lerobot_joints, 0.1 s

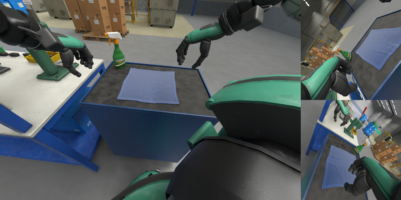R joints 89 130 -54 135 117 -68 -12, 283 -400 214, 10 -9 -99, 94 35 6, 36, tips 15 22 124, 21 72 125, 4 72 125, -12 73 122, -27 75 109. L joints 99 26 -76 100 75 -62 15, 500 -85 190, 23 -6 -97, -49 86 -17, 35, tips 15 -22 124, 21 -72 125, 4 -72 125, -12 -73 122, -27 -75 109. Torso joints 290. Camera 98 -53 386, 51 -47 -72, -63 -77 5
{"right_j1.pos": 88.7, "right_j2.pos": 130.2, "right_j3.pos": -54.2, "right_j4.pos": 134.8, "right_j5.pos": 117.1, "right_j6.pos": -67.8, "right_j7.pos": -12.5, "right_grip.pos": 37, "right_thumb_x.pos": 15.2, "right_thumb_y.pos": 21.6, "right_thumb_z.pos": 124.1, "right_index_x.pos": 21.0, "right_index_y.pos": 72.5, "right_index_z.pos": 125.5, "right_middle_x.pos": 4.1, "right_middle_y.pos": 72.2, "right_middle_z.pos": 125.1, "right_ring_x.pos": -12.4, "right_ring_y.pos": 73.0, "right_ring_z.pos": 121.8, "right_little_x.pos": -27.4, "right_little_y.pos": 74.9, "right_little_z.pos": 109.3, "left_j1.pos": 98.6, "left_j2.pos": 25.6, "left_j3.pos": -76.1, "left_j4.pos": 99.5, "left_j5.pos": 75.2, "left_j6.pos": -62.0, "left_j7.pos": 15.0, "left_grip.pos": 37, "left_thumb_x.pos": 14.5, "left_thumb_y.pos": -21.9, "left_thumb_z.pos": 124.1, "left_index_x.pos": 20.9, "left_index_y.pos": -71.8, "left_index_z.pos": 125.4, "left_middle_x.pos": 4.1, "left_middle_y.pos": -72.3, "left_middle_z.pos": 125.1, "left_ring_x.pos": -12.4, "left_ring_y.pos": -73.1, "left_ring_z.pos": 121.7, "left_little_x.pos": -27.5, "left_little_y.pos": -75.1, "left_little_z.pos": 109.4, "t1.pos": 289.8}

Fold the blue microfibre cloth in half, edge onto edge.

{"right_j1.pos": 89.8, "right_j2.pos": 131.7, "right_j3.pos": -58.9, "right_j4.pos": 136.2, "right_j5.pos": 116.4, "right_j6.pos": -65.2, "right_j7.pos": -17.6, "right_grip.pos": 37, "right_thumb_x.pos": 15.0, "right_thumb_y.pos": 22.2, "right_thumb_z.pos": 124.5, "right_index_x.pos": 20.9, "right_index_y.pos": 72.6, "right_index_z.pos": 125.5, "right_middle_x.pos": 4.1, "right_middle_y.pos": 71.7, "right_middle_z.pos": 125.4, "right_ring_x.pos": -12.5, "right_ring_y.pos": 72.9, "right_ring_z.pos": 121.8, "right_little_x.pos": -27.4, "right_little_y.pos": 74.7, "right_little_z.pos": 109.3, "left_j1.pos": 95.8, "left_j2.pos": 24.8, "left_j3.pos": -75.9, "left_j4.pos": 98.2, "left_j5.pos": 78.1, "left_j6.pos": -58.5, "left_j7.pos": 4.4, "left_grip.pos": 37, "left_thumb_x.pos": 14.4, "left_thumb_y.pos": -21.6, "left_thumb_z.pos": 124.2, "left_index_x.pos": 20.9, "left_index_y.pos": -72.0, "left_index_z.pos": 125.5, "left_middle_x.pos": 4.1, "left_middle_y.pos": -72.3, "left_middle_z.pos": 125.2, "left_ring_x.pos": -12.4, "left_ring_y.pos": -73.0, "left_ring_z.pos": 121.7, "left_little_x.pos": -27.6, "left_little_y.pos": -75.3, "left_little_z.pos": 109.3, "t1.pos": 289.8}
